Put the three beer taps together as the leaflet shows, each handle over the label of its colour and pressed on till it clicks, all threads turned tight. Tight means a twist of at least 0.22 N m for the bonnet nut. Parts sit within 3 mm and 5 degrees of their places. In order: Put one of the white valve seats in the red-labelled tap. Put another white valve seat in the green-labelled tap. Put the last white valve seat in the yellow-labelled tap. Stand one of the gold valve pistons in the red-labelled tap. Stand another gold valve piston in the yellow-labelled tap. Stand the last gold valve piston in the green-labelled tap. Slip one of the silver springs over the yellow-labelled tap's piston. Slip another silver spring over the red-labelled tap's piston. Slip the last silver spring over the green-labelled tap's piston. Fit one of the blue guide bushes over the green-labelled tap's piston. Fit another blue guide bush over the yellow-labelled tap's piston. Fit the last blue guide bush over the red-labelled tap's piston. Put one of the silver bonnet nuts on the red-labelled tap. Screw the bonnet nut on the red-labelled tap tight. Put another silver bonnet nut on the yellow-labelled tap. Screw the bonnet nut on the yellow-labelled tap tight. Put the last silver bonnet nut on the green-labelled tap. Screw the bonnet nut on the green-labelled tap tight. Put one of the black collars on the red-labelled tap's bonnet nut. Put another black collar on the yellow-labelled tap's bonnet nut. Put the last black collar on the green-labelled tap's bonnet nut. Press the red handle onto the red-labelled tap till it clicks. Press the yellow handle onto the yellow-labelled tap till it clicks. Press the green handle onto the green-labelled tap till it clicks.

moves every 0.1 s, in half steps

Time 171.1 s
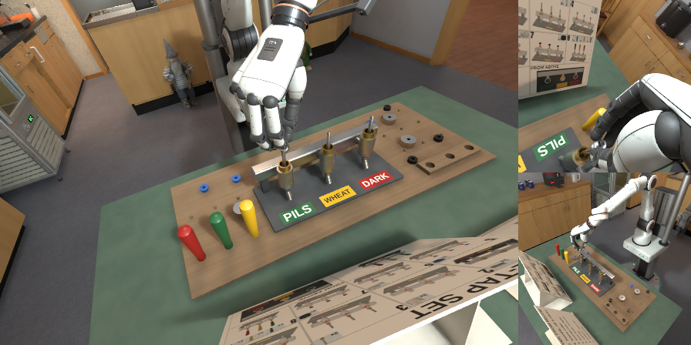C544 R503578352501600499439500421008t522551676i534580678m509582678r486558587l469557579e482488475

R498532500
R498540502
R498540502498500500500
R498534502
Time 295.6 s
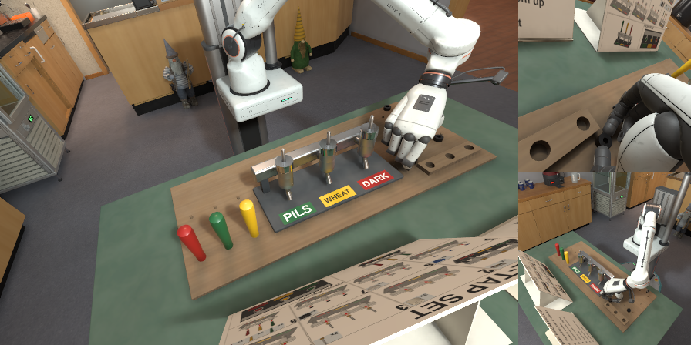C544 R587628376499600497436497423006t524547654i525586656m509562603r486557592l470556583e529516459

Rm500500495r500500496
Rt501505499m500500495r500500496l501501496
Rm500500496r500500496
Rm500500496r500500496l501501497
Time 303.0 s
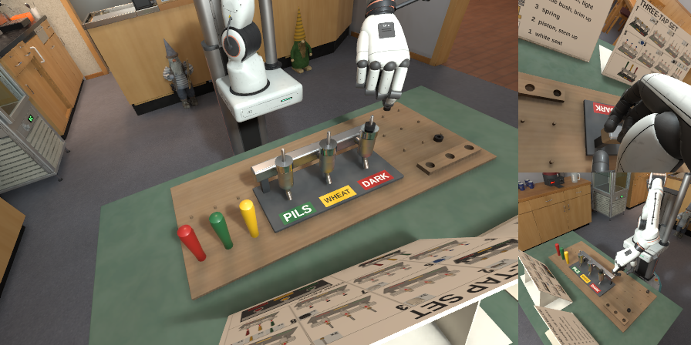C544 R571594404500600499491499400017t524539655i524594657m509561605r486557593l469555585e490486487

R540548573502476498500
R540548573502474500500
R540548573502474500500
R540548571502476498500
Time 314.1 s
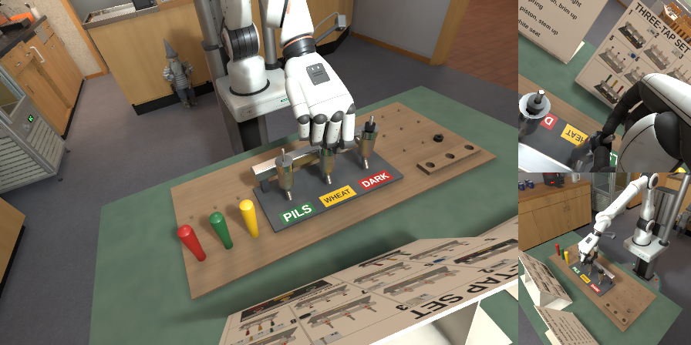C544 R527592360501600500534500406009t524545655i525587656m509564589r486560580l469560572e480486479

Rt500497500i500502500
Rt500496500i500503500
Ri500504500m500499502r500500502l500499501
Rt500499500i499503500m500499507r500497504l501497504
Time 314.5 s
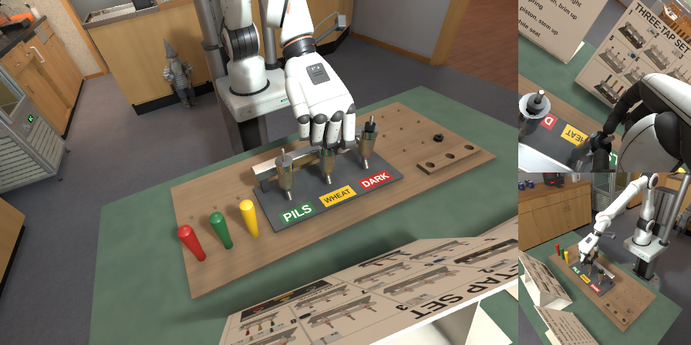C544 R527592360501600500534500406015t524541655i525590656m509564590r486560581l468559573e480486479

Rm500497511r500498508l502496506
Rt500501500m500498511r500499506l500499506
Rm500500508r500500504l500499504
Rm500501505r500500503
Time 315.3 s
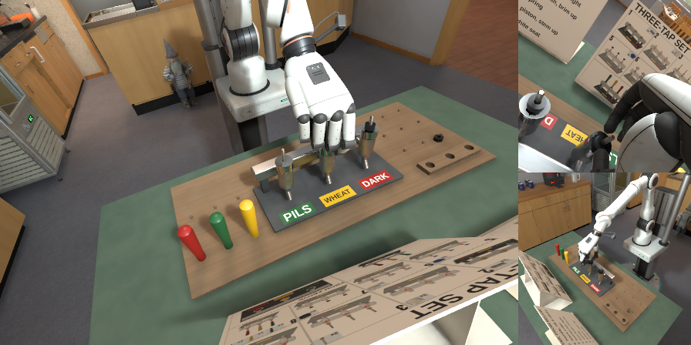C544 R527592361501600500534500406014t524541655i524592656m509562605r486557591l470556582e480486479

R498474502t500498500l500500502
R500454500l500500502
R505438503500498500500
R527434513500490500500
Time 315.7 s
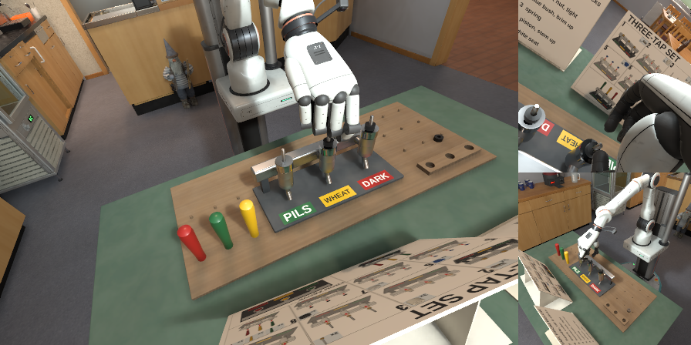C544 R528581361501600500535499407018t524539655i524594657m509562605r486558593l469556585e479486482

R554442523500482500500
R576474531500476500500
R588506536500474500500
R590530536502472500500
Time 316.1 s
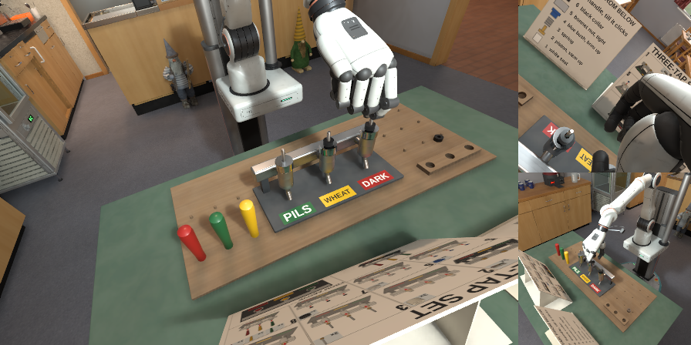C544 R543577367500600499549499413018t524539655i524594657m509562605r486558593l469556585e480485484

R590538536502472498500
R585544535502474498500
R583546535500474498500
R585548535499474496500
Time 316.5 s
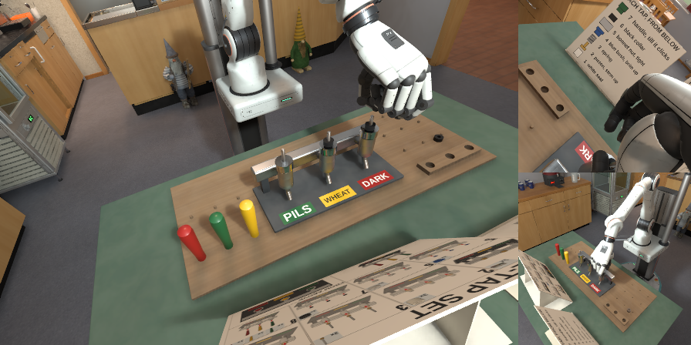C544 R564587375500600500568500427018t524539655i524594657m509562605r486558593l469556585e485487478

R583548535501474496500
R581546534502474498500
R583546533502474498500
R585546533499476496500
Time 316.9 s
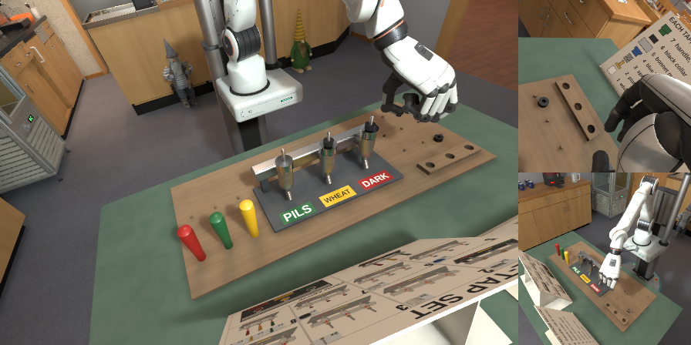C544 R583597382499600500581501441018t524539655i524594657m509562605r486558593l469556585e493490472

R585546535499476496500
R583546535499474496500
R583546535501474496500
R579546532501476496500
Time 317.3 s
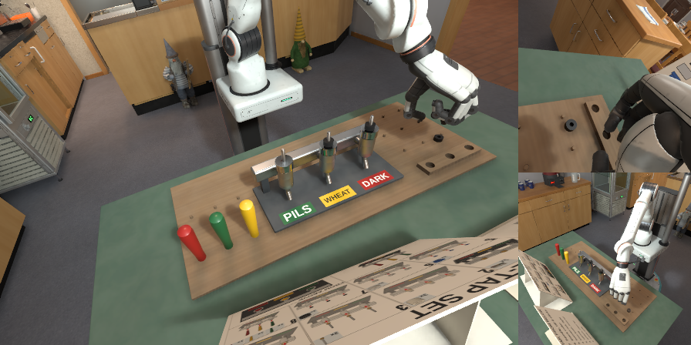C544 R601607389500600500591500458018t524539655i524594657m509562605r486558593l469556585e504496466

R574544529500478498500
R556544525500482498500
R539542518501488496500
R516532509501494496500
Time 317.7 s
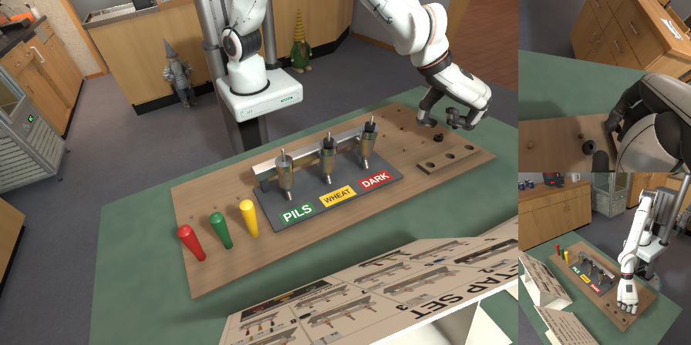C544 R613617394500600501595501469018t524539655i524594657m509562605r486558593l469556585e513502461

R505520503
hold
R498502500500500498500
hold
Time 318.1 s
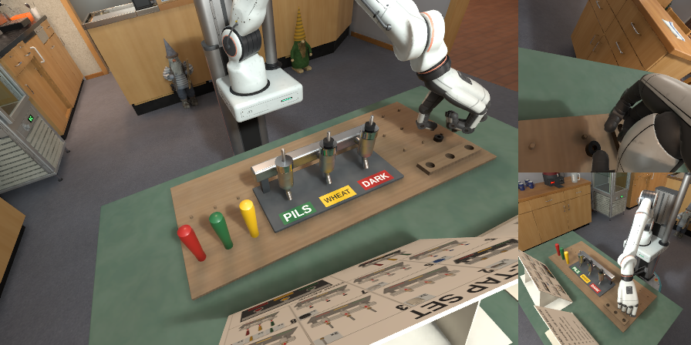C544 R613619394500600500595500470018t524539655i524594657m509562605r486558593l469556585e514504460

hold
R498506500500500498500
R498518500
R496532501497500497500
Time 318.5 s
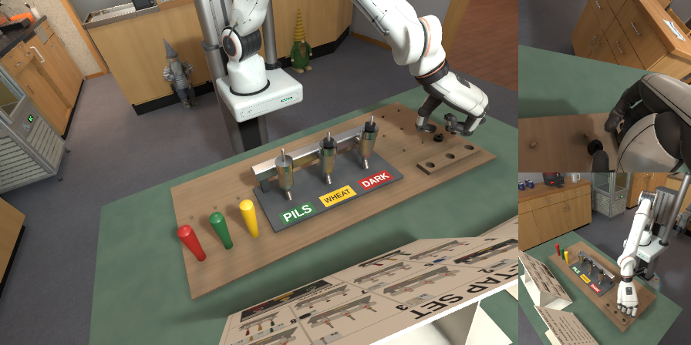C544 R613622394501600500595499470018t524539655i524594657m509562605r486558593l469556585e514504459

R496536501
R496530501499500496500
R498516500
R496506501
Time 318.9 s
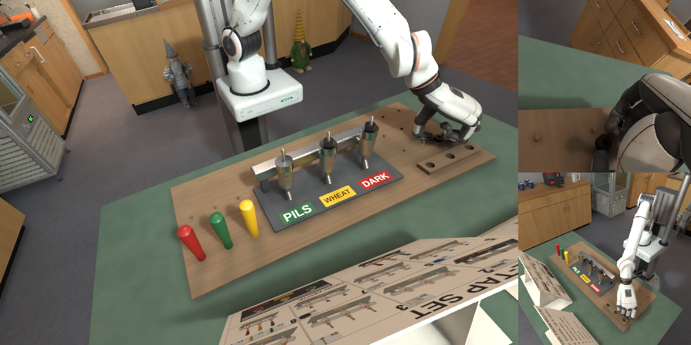C544 R613627394503600499595496470018t524539655i525594656m509562605r486558593l469556585e516506458

hold
hold
Rt500503500i500497500
Rt500505500i500495500
hold
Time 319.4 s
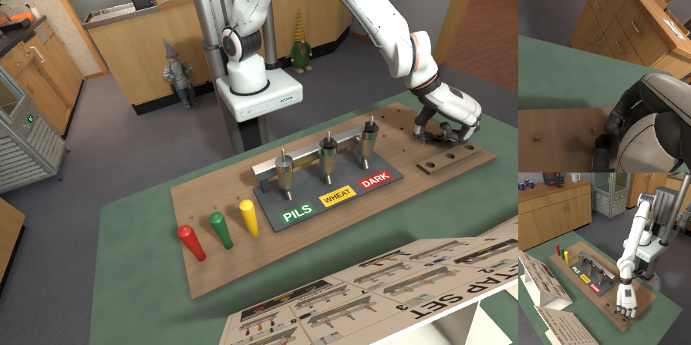C544 R613627394504600499595496470014t524542654i525592656m509562605r486558593l469556585e516506458

Ri500495500
Ri501496500
Rt500501500i501496500
Rt500502500i501496500
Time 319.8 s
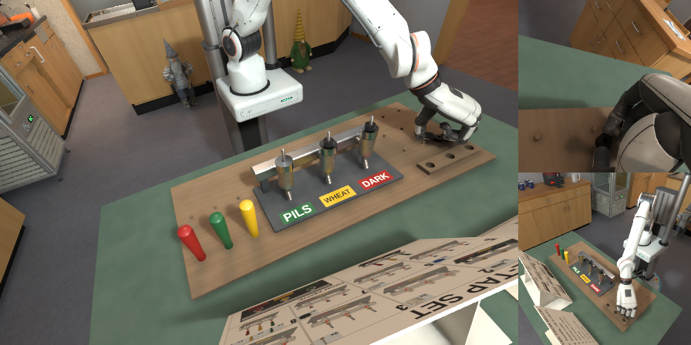C544 R613627394504600499595496470009t525545654i525587656m509562605r486558593l469556585e516506458

Rt500503500i500496500
Rt500499500i499500500
Rt500501499i500499499m500500499l501500499
Rt500503498i500497498m500500496r500500496l501500496
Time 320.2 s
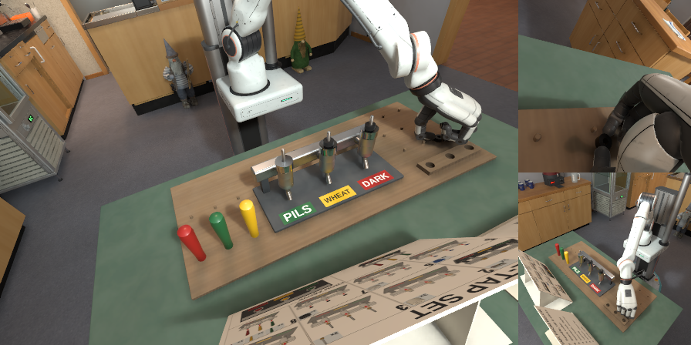C544 R613627394504600499595496470007t524545654i525585656m509562605r486558593l470556584e516506458

Rt501505498i501496498m500499495
Rm500500495r500500496l501501496
Rt501505499i501495499m500500495r499500496l501501496
Rm500500496r499500496
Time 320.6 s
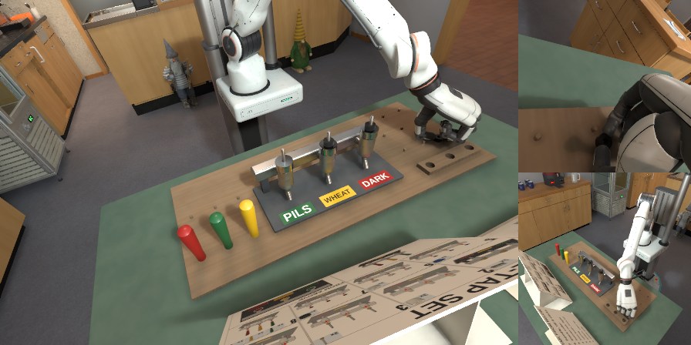C544 R613627394504600499595496470006t525546653i526585655m509562598r486557587l470557579e516506457

Rm500500496r500501496l500501497
Rt500505499m500500496r500501496l500501497
R498498502
R498494502m500500496r500501496l500501497
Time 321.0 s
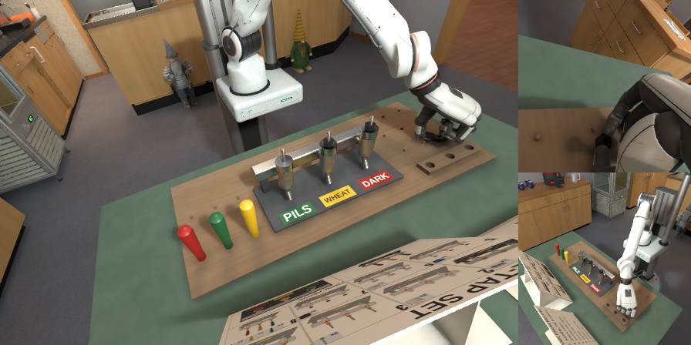C544 R613627394503600499595496470006t524546654i526584656m509562593r486558583l470558575e516506458

R498488502
R498484500i501495498m500501497r499501497l500501498
R498482500m500502498r499502498
R498484500
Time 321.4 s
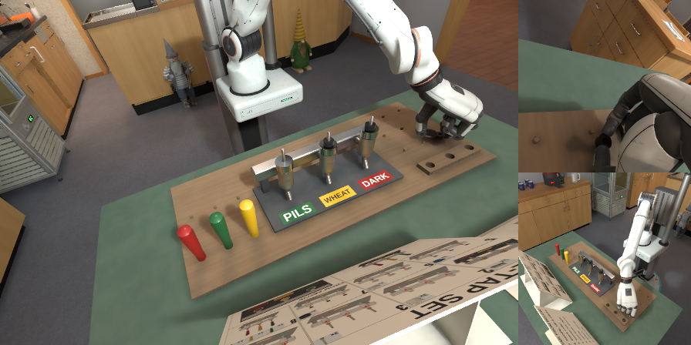C544 R613625394503600499595496470006t524547654i526585656m509563590r486559580l469559573e515505458

R498482500
R496474501
R494462499
R491450498
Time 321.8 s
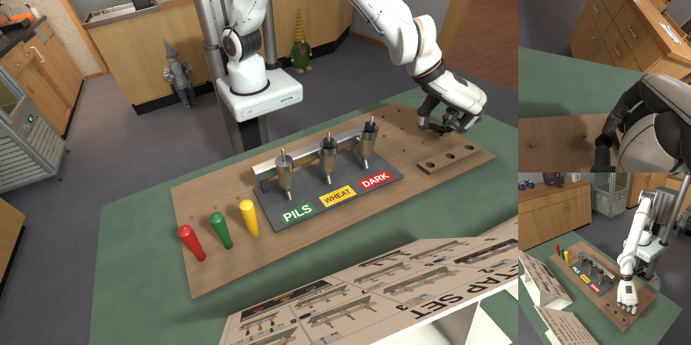C544 R613618394504600499595496470006t524547654i526585656m509564589r486560580l469559573e513503460

R487440497
R482436494
R476438491
R471438490
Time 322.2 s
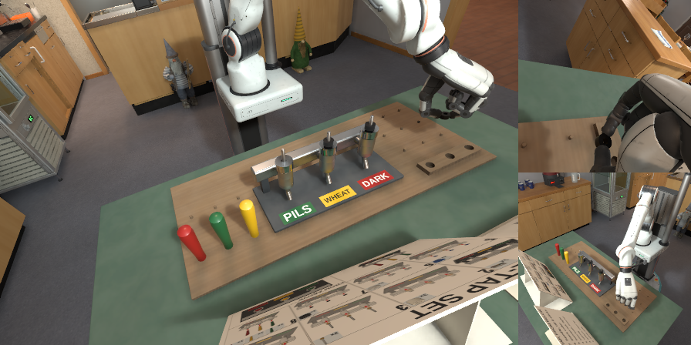C544 R609605392504600499595496470006t524547654i526584656m509564589r486560580l469559573e508499463

R465442489
R460446486
R455450483
R451456482
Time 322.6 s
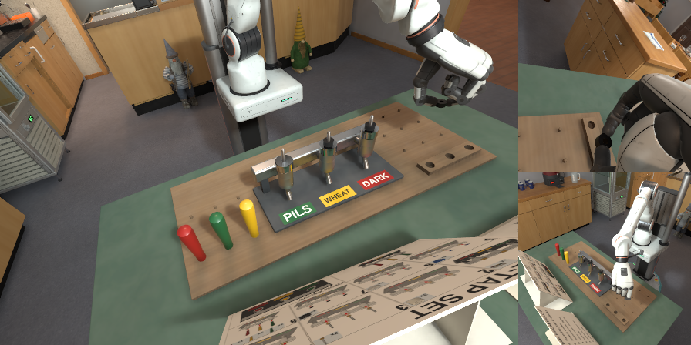C544 R600594389504600499595496470006t524547654i526584656m509564589r486560580l469559573e501495466

R447460481
R445464481
R442468480
R440472478
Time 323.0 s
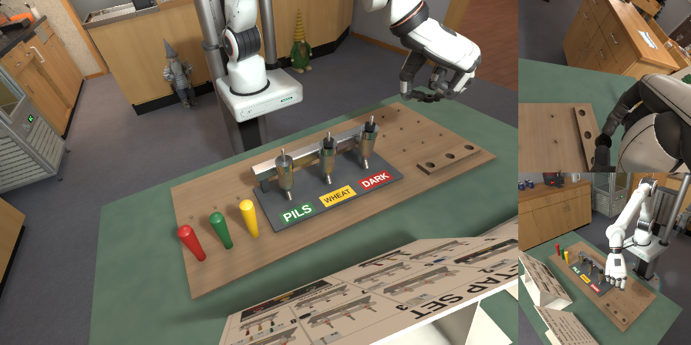C544 R588587384504600499595496470006t524547654i526584656m509564589r486560580l469559573e495492469

R438476479
R438480479500500502500
R438482479
R438484477
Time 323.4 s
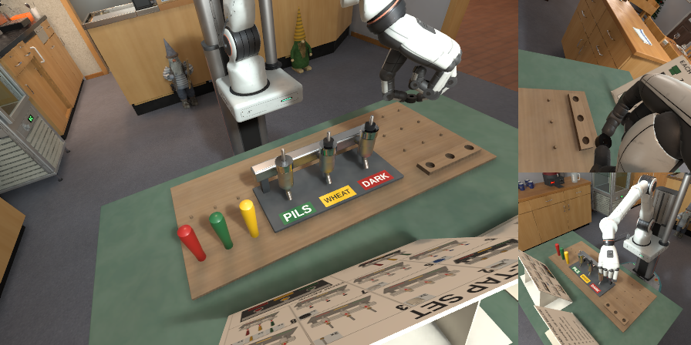C544 R575583379504600499595496470006t524547654i526584656m509564589r486560580l469559573e490490470

R438486477
R438490477501500504500
R438490477
R436492477
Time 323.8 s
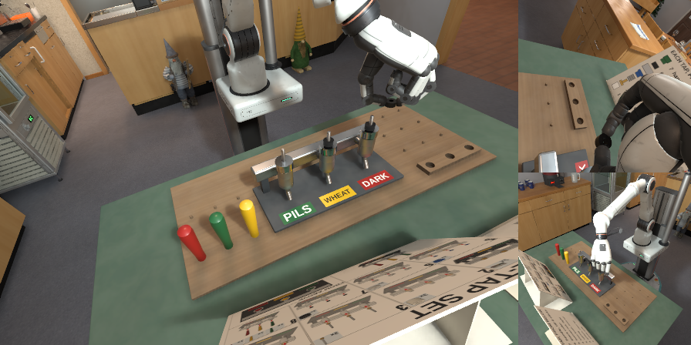C544 R562581373503600499595497470006t524547654i526584656m509564589r486560580l469559573e486490470

R436492477
R436494477
R438494477
R438496477502500502500
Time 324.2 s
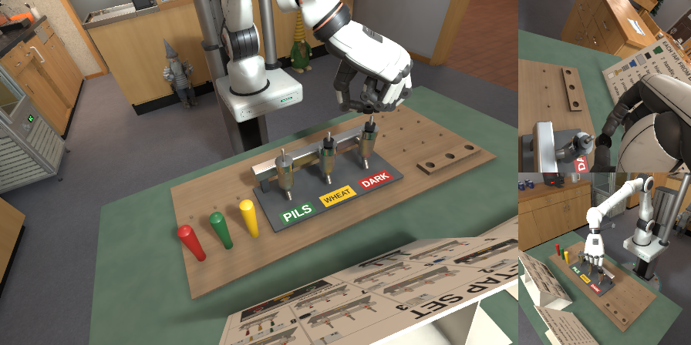C544 R548580368503600499595497470006t524547654i526584656m509564589r486560580l469559573e483489469

R438496477
R436494477500500502500
R436494477
R436496479
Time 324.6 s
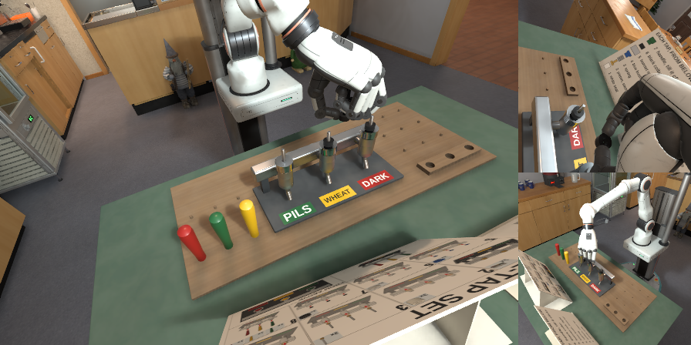C544 R534579363502600499595497470006t524547654i526584656m509564589r486560580l469559573e480490466

R438496479
R438494477500500502500
R438494477
R436494477
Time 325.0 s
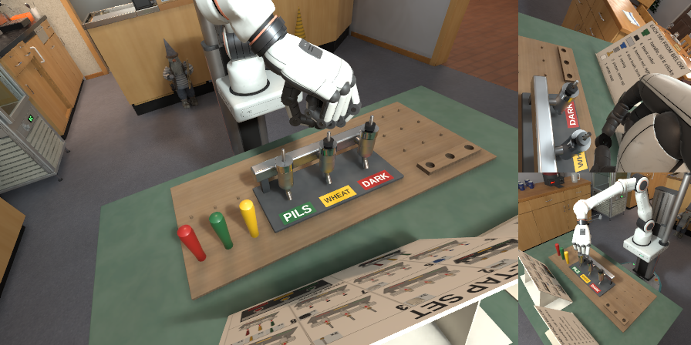C544 R523578358502600499595498470006t524547654i526584656m509564589r486560580l469559573e477491463

R438496479
R438496477500500502500
R440498478
R444508479
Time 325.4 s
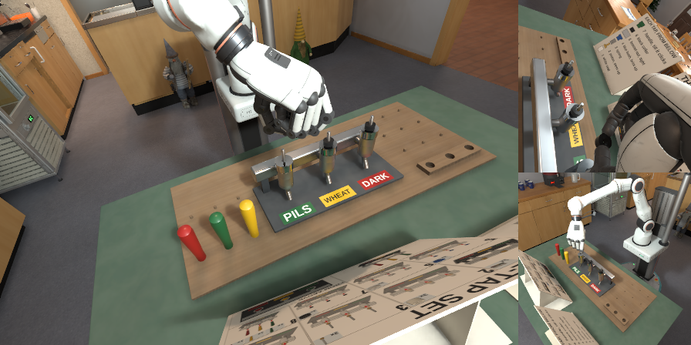C544 R508578352501600499595498470006t524547654i526584656m509564589r486560580l469559573e474493459

R451516484
R469520490
R489516498
R498508502
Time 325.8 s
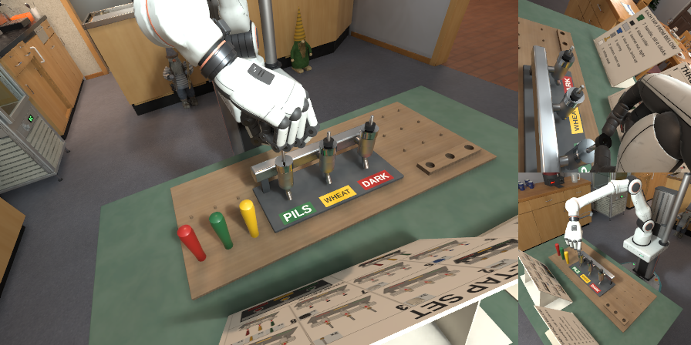C544 R502582350501600500595499470006t524547654i526584656m509564589r486560580l469559573e472495455

hold
hold
hold
R500502502
R500506500500500502500
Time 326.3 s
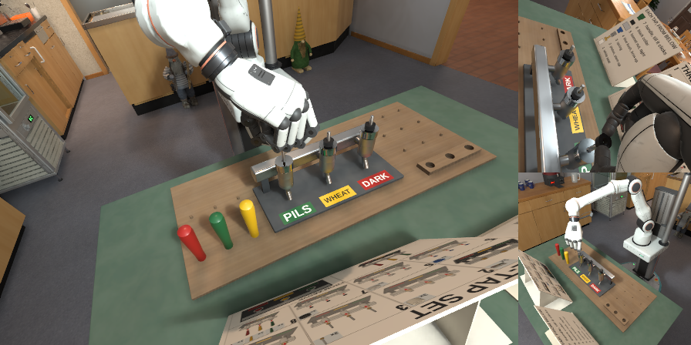C544 R502582350501600499595499470006t524547654i526584656m509564589r486560580l469559573e472495455

R500516502
R500524502
R500532502
R500536502
